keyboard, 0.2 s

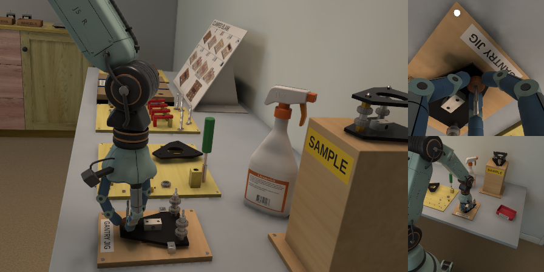R -101 405 630, 0 100 0, -46 0 89, 18, tips 0 -17 146, 14 8 147, -15 8 147. Base. Camera 440, 3 34 94, 99 -10 0

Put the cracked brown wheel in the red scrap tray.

> r9 x15
